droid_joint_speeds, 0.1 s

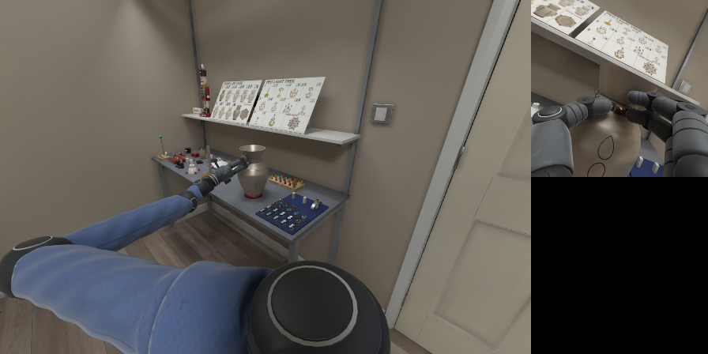R joints 82 -2 100 99 -22 20 -18, 486 -996 969, -41 -87 27, -79 49 37, 21, tips 0 -23 158, 15 20 160, -15 21 160. Torso joints 432. Base. Head -72 22. Camera 85 -94 1285, 28 -88 -39, -95 -31 0

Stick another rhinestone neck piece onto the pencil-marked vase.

[-0.02, -0.01, 0.01, 0.00, 0.00, 0.01, 0.02, 0.86, 0.000, 0.000, 0.000, 0.000, 0.000, 0.000, 0.000, 0.000, 0.000, 0.000, 0.000, 0.000, 0.00, 0.00, 0.00]
